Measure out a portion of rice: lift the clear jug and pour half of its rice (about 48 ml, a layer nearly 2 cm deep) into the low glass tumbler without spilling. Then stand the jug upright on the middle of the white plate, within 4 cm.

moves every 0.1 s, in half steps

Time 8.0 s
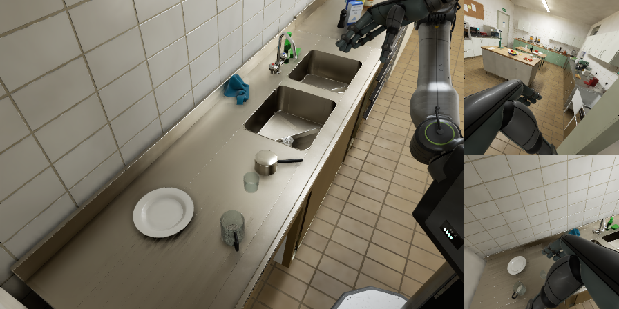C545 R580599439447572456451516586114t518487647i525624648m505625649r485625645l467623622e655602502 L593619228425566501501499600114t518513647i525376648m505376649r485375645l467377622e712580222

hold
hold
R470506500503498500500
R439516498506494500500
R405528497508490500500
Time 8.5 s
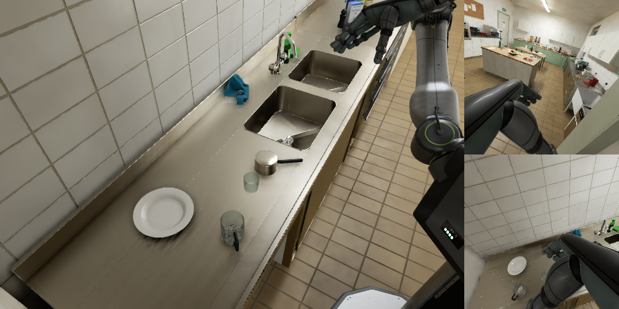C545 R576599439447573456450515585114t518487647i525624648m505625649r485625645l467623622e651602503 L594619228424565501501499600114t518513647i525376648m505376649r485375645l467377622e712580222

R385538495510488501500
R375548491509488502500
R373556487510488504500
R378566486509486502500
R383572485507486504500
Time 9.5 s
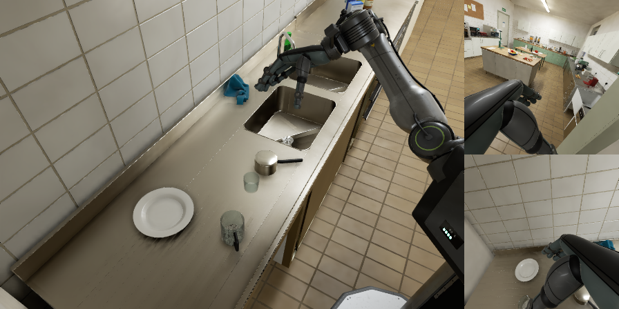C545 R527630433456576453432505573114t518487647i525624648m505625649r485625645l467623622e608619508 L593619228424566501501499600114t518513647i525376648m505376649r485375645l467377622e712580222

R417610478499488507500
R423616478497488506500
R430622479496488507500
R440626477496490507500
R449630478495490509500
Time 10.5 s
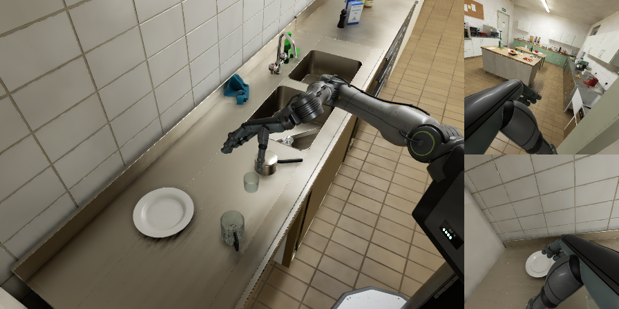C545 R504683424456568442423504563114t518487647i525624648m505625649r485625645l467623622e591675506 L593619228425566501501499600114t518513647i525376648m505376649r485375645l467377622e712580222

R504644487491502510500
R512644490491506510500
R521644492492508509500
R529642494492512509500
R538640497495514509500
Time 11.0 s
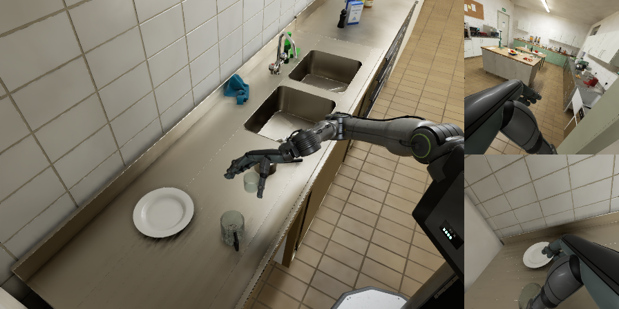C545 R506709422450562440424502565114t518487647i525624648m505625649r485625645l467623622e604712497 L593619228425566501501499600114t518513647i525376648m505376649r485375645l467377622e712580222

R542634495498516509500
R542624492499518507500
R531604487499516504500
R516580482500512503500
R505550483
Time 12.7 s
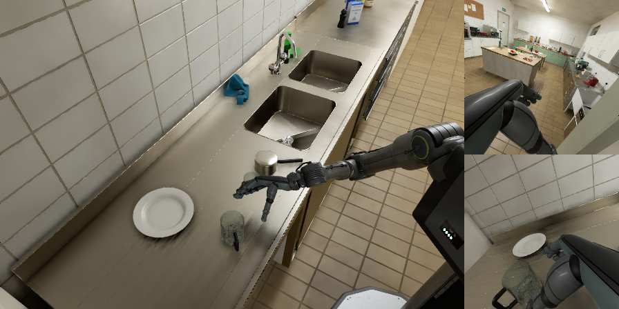C545 R512737420440559445433500574114t518487647i525624648m505625649r485625645l467623622e626745472 L593619228424566501501499600114t518513647i525376648m505376649r485375645l467377622e712580222

R479524481
R462542468
R450554457t500502501i500498501m500498500r500498500l500499501
R445558450t500503501m500499500
R447554451t500509502i500496501m500498500r500496500l500497502
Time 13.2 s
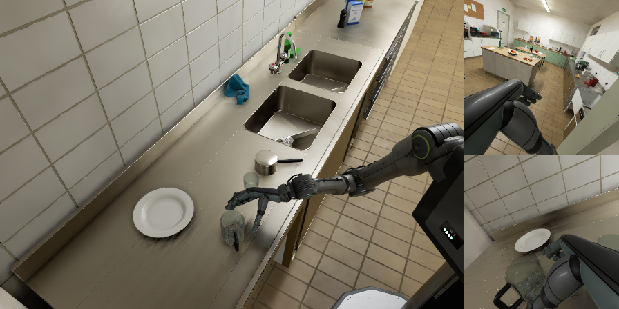C545 R504745413440559445432500574114t518489647i525622649m505624649r485624645l467622623e623753458 L593619227424566501501499600114t518513647i525376648m505376649r485375645l467377622e712580222

R459544459t500503501m500497500r500498500l500499501
R469532469t500505501m500499500r500496500l500497502
R479522478t500512502i500494501m500496500r500497500
R485514487t500501499i500498499
R493508493t500500499i500499500m500498500r500499500
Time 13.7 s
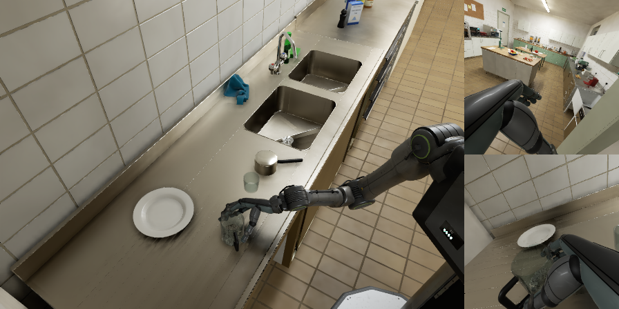C545 R497752407440559445432500574100t518499649i525616650m505619649r485619645l467617625e620757446 L593619227424566501501499600114t518513647i525376648m505376649r485375645l467377622e712580222

Rt500507501i500496501m500496501
R500500500t500496499i500501500m500499500
Rt500498499i500500499m500499500r500498500l500498501
Rt500498499i500499499m500497500r500495500l500495502
Rt500506500i500494500m500493500r500492500
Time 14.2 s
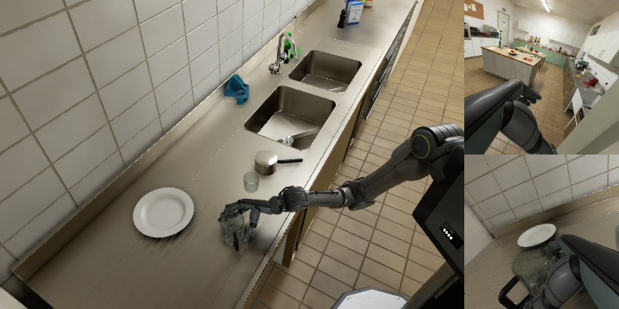C545 R496753406440559445433500574099t518498648i525614649m505616649r485615645l467613627e620757445 L593619227424566501501499600114t518513647i525376648m505376649r485375645l467377622e712580222

Rt500504500i500495500m500490500r500495500
Ri500496500m500496500r500495500l500499501
Rt500502500i500497500m500496500r500496500l500497501
Rt500499500i500501500m500500499
Rt500507500i500497500m500497499
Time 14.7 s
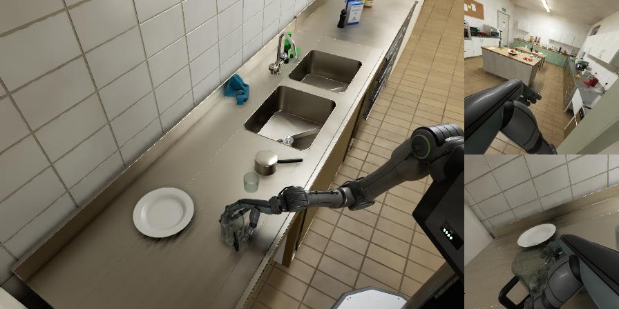C545 R496753406440559445433500574088t518502648i525610650m505608649r485608645l468606630e620757445 L593619227424566501501499600114t518513647i525376648m505376649r485375645l467377622e712580222

Rt500499500i500500499m500499500
Rt500502500i500497500
Rt500506500i500497500m500496500r500496500l499501500
Rt501520500i500490501m500493500r500495500
Rt501532497i500484500m500490499r500495500l499500500
Rt501529497i500485500m500491499
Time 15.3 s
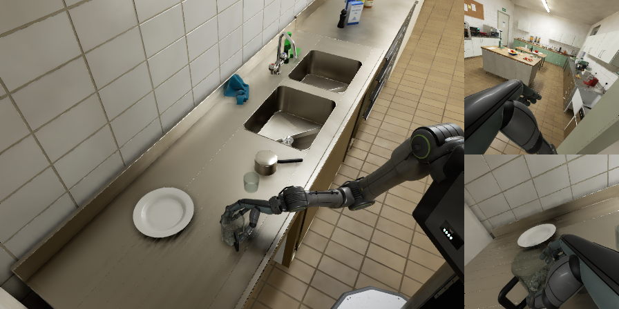C545 R496753406440559445433500574076t518510649i525604649m505605649r485604645l467605630e620757445 L593619227424566501501499600114t518513647i525376648m505376649r485375645l467377622e712580222

Rt501525497i499487500
Rt502528496i499484500m500489499
Rt502529496
Rt502534494i499479498m500484498r500495500l500497500
Rl500495500
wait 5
R502476504
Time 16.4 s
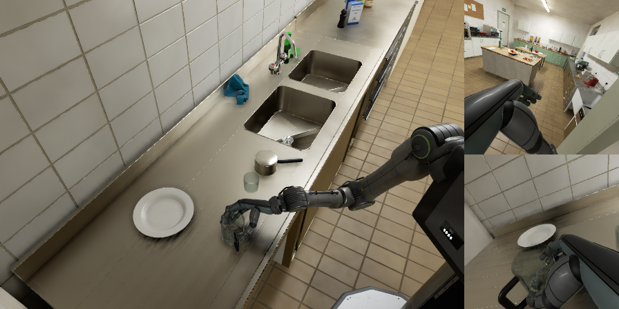C545 R496753406440559446432500574074t518511648i525603649m504604649r485601645l467600630e620757445 L593619227424566501501499600114t518513647i525376648m505376649r485375645l467377622e712580222

R503454508499498499500
R502432518499488499500
R501428528500476500500i500481499r500496500
R500434541500464500500
R501440550500458500500
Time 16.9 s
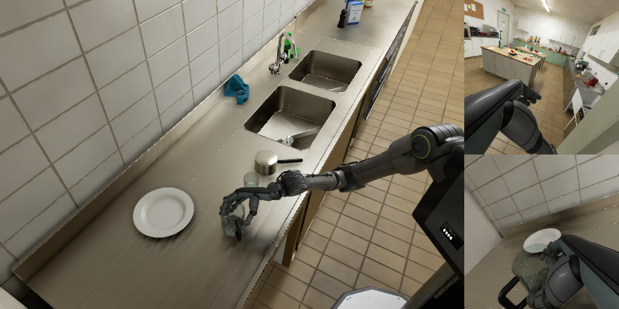C545 R496742410446559440425500566074t518511648i525603649m504603649r485600645l467600630e614749460 L593619227424565501501499600114t518513647i525376648m505376649r485375645l467377622e712580222

R501448555504454498500
R501452558508454497500
R501456558514458494500
R500460557521460492500
R500466554527462492500
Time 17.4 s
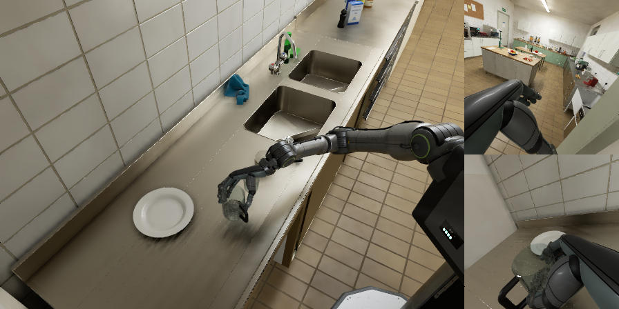C545 R497733421471566431407499538074t518511648i525603649m504603649r485600645l467600630e609725489 L593619228424565501501499600114t518513647i525376648m505376649r485375645l467377622e712580222

R500470554528462493500t501535494
R502474554529462494500
R502476554528462496500
R502478554530462497500
R502482554530462500500
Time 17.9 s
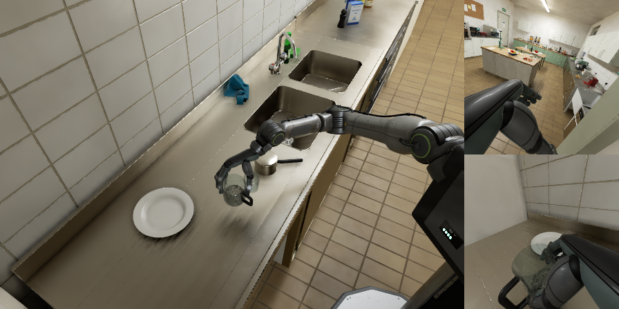C545 R498730432490579440401498514074t518511648i525603649m504603649r485600645l467600630e604706500 L593619228424566501501499600114t518513647i525376648m505376649r485375645l467377622e712580222

R502484554530462503500
R504486552530462503500
R504488552529462504500
R505492551529462504500
R505494551529464507500
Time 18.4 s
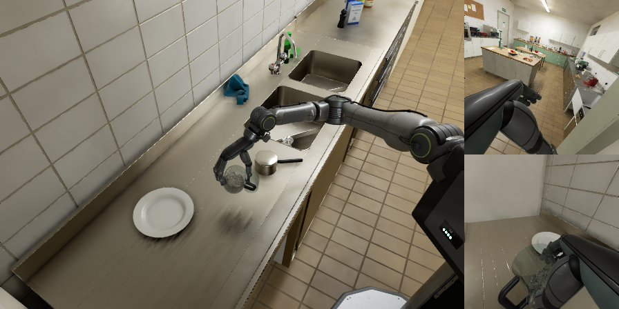C545 R499729445503591459402496483074t518511648i525603649m504603649r485600645l467600630e601697504 L593619228424566501501499600114t518513647i525376648m505376649r485375645l467377622e712580222

R506496549529464510500t500535494m501486498
R506496549529464510500
R508500551527462512500
R508502551526462513500
R508504551528462514500
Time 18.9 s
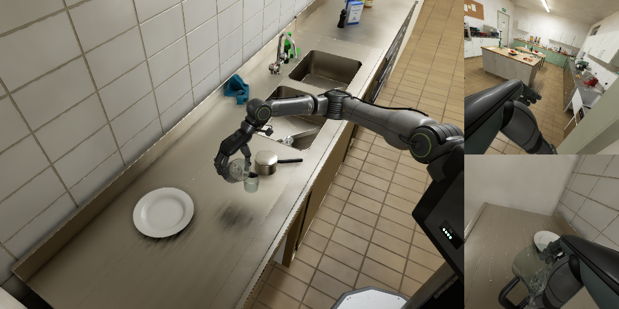C545 R499729455504597476409494459074t518511648i525603649m504603649r485601645l467600630e600691506 L593619228424566501501499600114t518513647i525376648m505376649r485375645l467377622e712580222

R509508552526462516500
R509510549525462517500
R511512550523464519500
R511512548522464520500
R512518552524472522500
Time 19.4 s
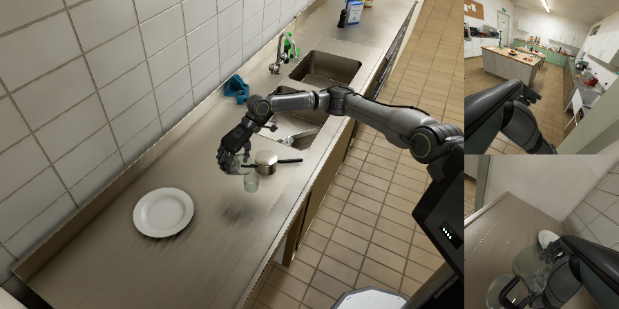C545 R501733468494600495426493434074t518511648i525603649m505603649r485601645l467600630e602688508 L593619228424566501501499600114t518513647i525376648m505376649r485375645l467377622e712580222

R512524552525482523500
R511526548522490523500
R512524538519496520500
R508516524
R506506511507500507500
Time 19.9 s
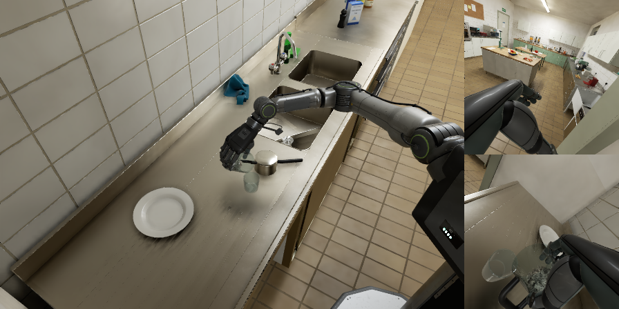C545 R502738477481598508431492428074t518511648i525603649m505603649r485601645l467600630e609685511 L593619228424566501501499600114t518513647i525376648m505376649r485375645l467377622e712580222

hold
hold
hold
hold
hold
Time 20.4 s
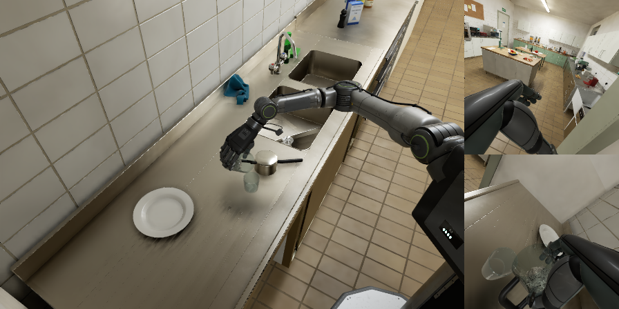C545 R501738477481598509431493428074t518511648i525603649m505603649r485601645l467600630e610685511 L593619228424566501501499600114t518513647i525376648m505376649r485375645l467377622e712580222

hold
R504496496
hold
hold
R504494498
hold
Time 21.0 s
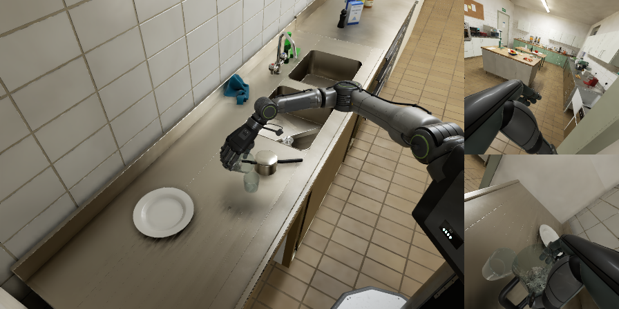C545 R502738477481598509431493428074t518511648i525603649m505603649r485601645l467600630e610685511 L593619228424566501501499600114t518513647i525376648m505376649r485375645l467377622e712580222

hold
hold
R503494497505500507500
R505494494509500511500
R508494494516500518500
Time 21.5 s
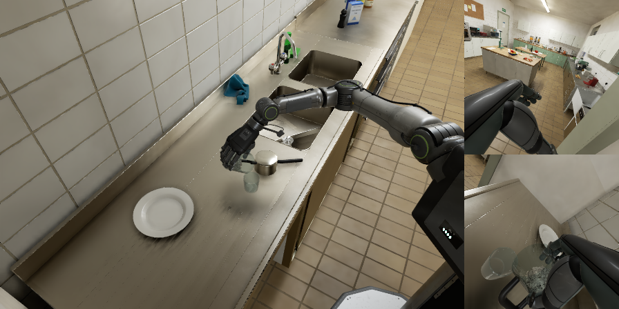C545 R502738477477597511431492428074t518511648i525603649m505603649r485601645l467600630e611685512 L593619228425566501501499600114t518513647i525376648m505376649r485375645l467377622e712580222

R510494492521500522500
R511496491524498527500
R511498488525498529500
R509500487525498531500
R509500487527498530500
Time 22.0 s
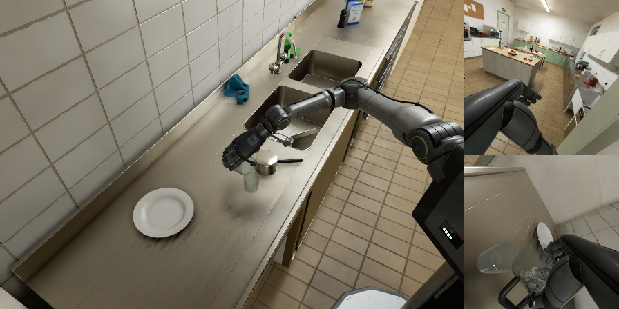C545 R502738476459587527433492426074t518511648i525603649m505603649r485601645l467600630e617684514 L593619228425566501501499600114t518513647i525376648m505376649r485375645l467377622e712580222

R512496487527498530500i499481499m501486498r501496499
R515492484527498530500
R518488484527500530500
R518484484525500531500
R519484485525500529500
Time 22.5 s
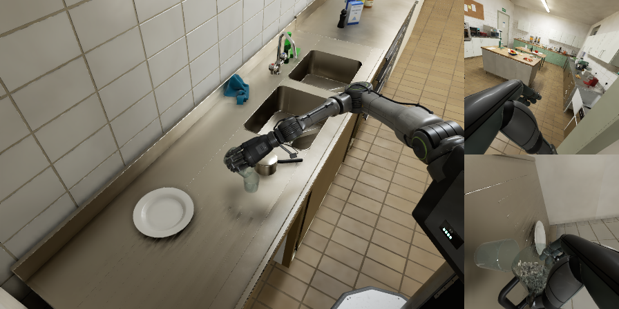C545 R504736474443570542435492425074t518511648i525603649m505603649r486600644l467600630e623689513 L593619228425566501501499600114t518513647i525376648m505376649r485375645l467377622e712580222

R518484486524500527500
R515488487521500522500
R514490488516500518500
R519492482
R523494481
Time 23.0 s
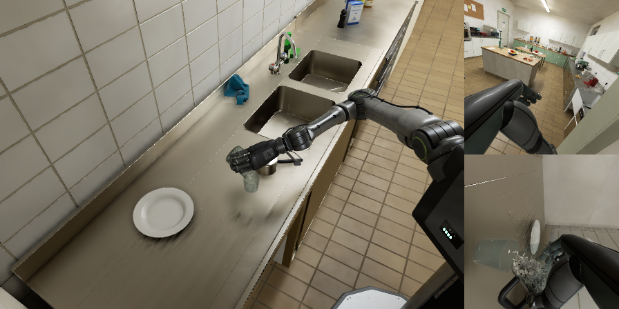C545 R507734471434557549436492424074t518511648i525603649m505603649r486600644l467600630e628696512 L593619228425566501501499600114t518513647i525376648m505376649r485375645l467377622e712580222

R501496501
R478496521
R491496510
R515496487
R510496492
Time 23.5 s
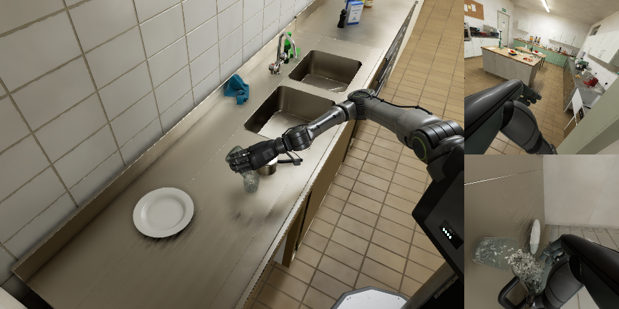C545 R506734472434557549436493423074t518511648i525603649m505603649r486600644l467600630e628696512 L593619228425566501501499600114t518513647i525376648m505376649r485375645l467377622e712580222

R489496512
R496496504
R518496484
R510496492
R488496513
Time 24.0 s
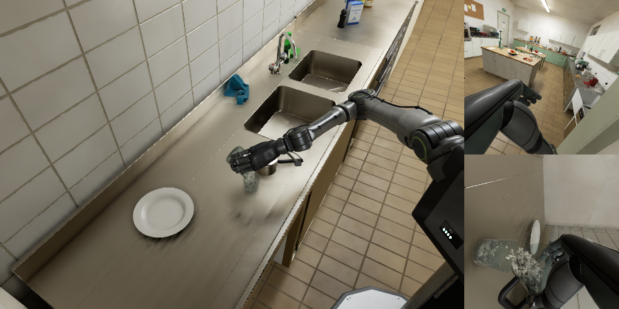C545 R506734472434557550436493424074t518511648i525603649m505603649r486600644l467600630e628696512 L593619228425566501501499600114t518513647i525376648m505376649r485375645l467377622e712580222

R497496506
R519496485
R511496491
R488496513
R495496506
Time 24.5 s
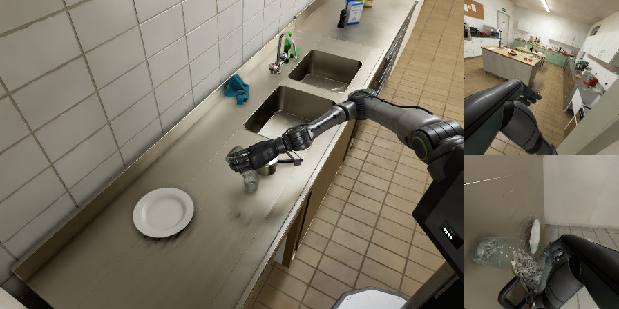C545 R505734473434557550436493424074t518511648i525603649m505603649r486600644l467600630e628696512 L593619228424566501501499600114t518513647i525376648m505376649r485375645l467377622e712580222

R516496485
R511496491
R489496512
R496496504
R518496484
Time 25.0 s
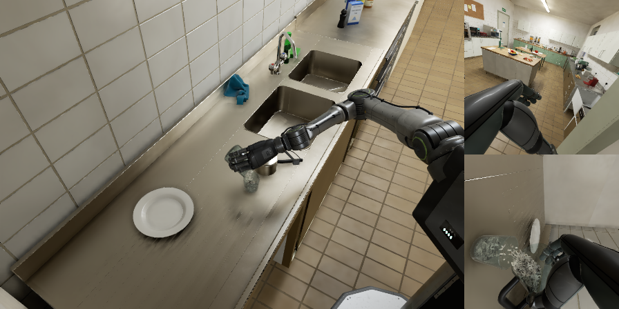C545 R505734473434557550436493424074t518511648i525603649m505603649r486600644l467600630e627696512 L593619228424566501501499600114t518513647i525376648m505376649r485375645l467377622e712580222

R510496492
R487496515
R484496515
R500498500499500499500
R507500493491500492500
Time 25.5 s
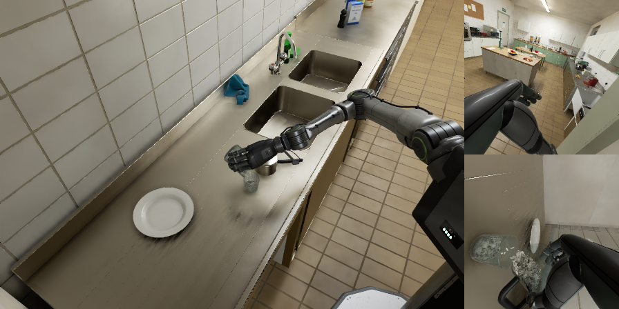C545 R504734473434557549436493424074t518511648i525603649m505603649r486600644l467600630e627696512 L593619228424566501501499600114t518513647i525376648m505376649r485375645l467377622e712580222

R503502500484500482500
R493504507481500477500
R491504510479500475500
R493502507484500482500
hold
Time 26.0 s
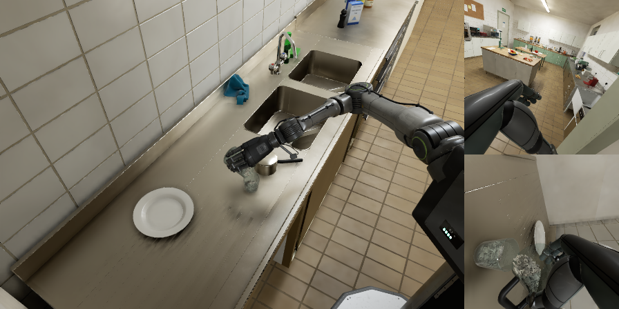C545 R504737474444572541435492425074t518511648i525603649m505603649r486600644l467600630e623689513 L593619228424566501501499600114t518513647i525376648m505376649r485375645l467377622e712580222

hold
hold
hold
hold
hold
R504494496505500507500
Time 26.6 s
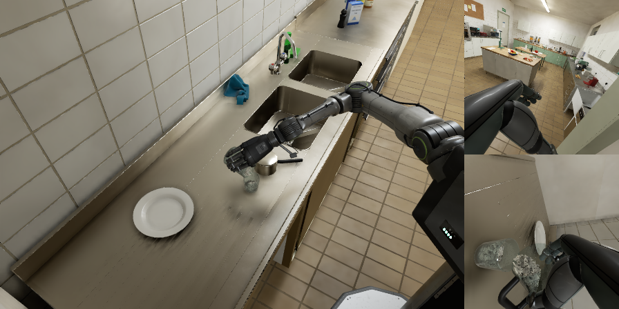C545 R504737474444573540435492425074t518511648i525603649m505603649r486600644l467600630e623688514 L593619228424566501501499600114t518513647i525376648m505376649r485375645l467377622e712580222

R507492493510500512500
R512488490516500518500
R515488487519500520500
R514488488519500520500
R514490488516500518500
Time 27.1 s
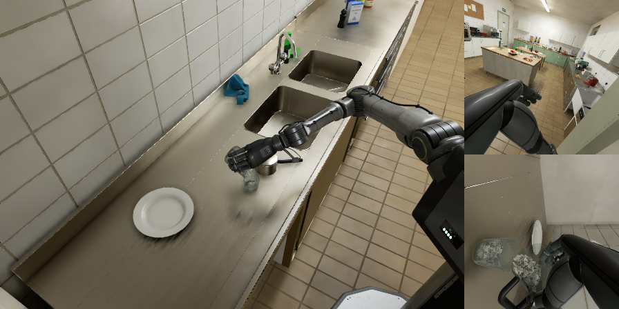C545 R505735473437562547436492424074t518511648i525603649m505603649r486600644l467600630e626693512 L593619228424566501501499600114t518513647i525376648m505376649r485375645l467377622e712580222

R519492482510500512500
R523494481
R501496501
R478496521
R491496510
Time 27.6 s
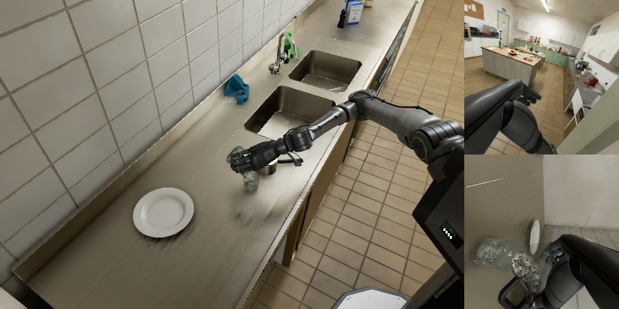C545 R506734472434556550436492424074t518511648i525603649m505603649r486600644l467600630e628696511 L593619228424566501501499600114t518513647i525376648m505376649r485375645l467377622e712580222

R516496485
R511496491
R489496512
R495496506
R516498485
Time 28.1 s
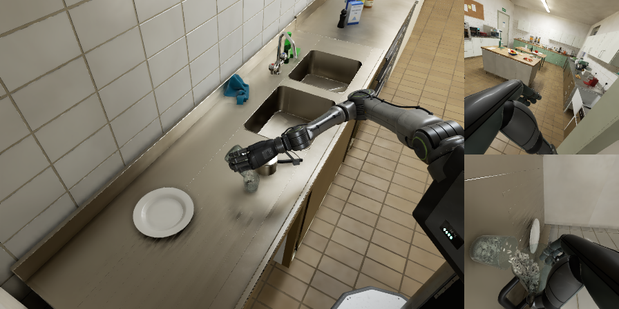C545 R505734473434556550436492424074t518511648i525603649m505603649r486600644l467600630e627696511 L593619228424565501501499600114t518513647i525376648m505376649r485375645l467377622e712580222

R510498492
R487496515
R485494516
R500496500499500499500
R508500494492500490500
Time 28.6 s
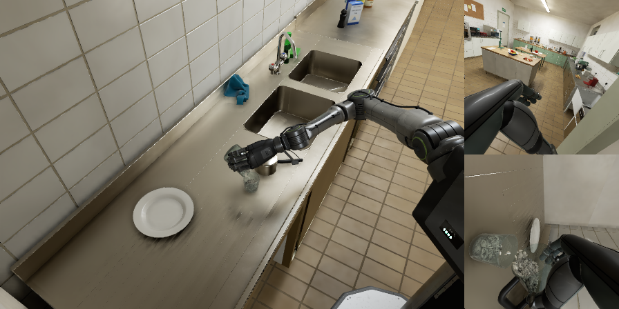C545 R504734473434557550436492424074t518511648i525603649m505603649r486600644l467600630e627696512 L593619228424566501501499600114t518513647i525376648m505376649r485375645l467377622e712580222

R503502500484500482500
R493504507479500475500
R489504509478500477500
R492502506484500482500
hold
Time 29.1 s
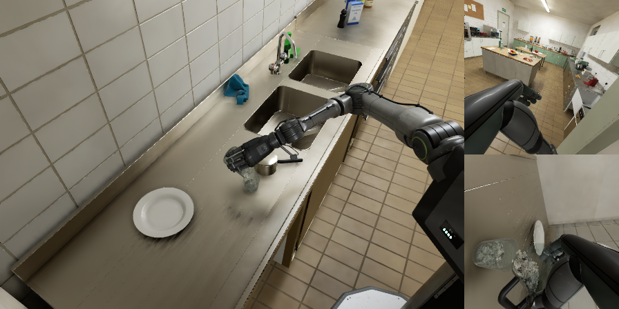C545 R504736474443571542435492425074t518511648i525603649m505603649r486600644l467600630e623690513 L593619228424566501501499600114t518513647i525376648m505376649r485375645l467377622e712580222

hold
hold
hold
hold
hold
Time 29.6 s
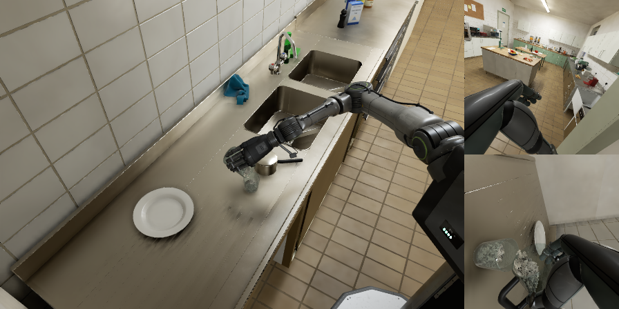C545 R504736474444572541435492425074t518511648i525603649m505603649r486600644l467600630e623689513 L593619228424566501501499600114t518513647i525376648m505376649r485375645l467377622e712580222

hold
R507494495505500507500
R511492494510500512500
R515490489518502519500
R516488488519502523500
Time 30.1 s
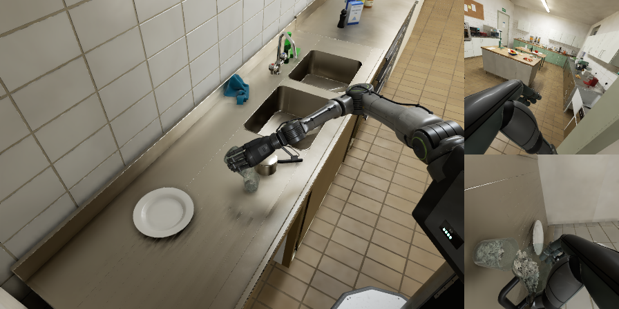C545 R504736474440567544435492424074t518511648i525603649m505603649r486600644l467600630e625690513 L593619228425566501501499600114t518513647i525376648m505376649r485375645l467377622e712580222

R515490487518502522500
R514490488515500519500
R520492481510500512500
R523494481
R501496501
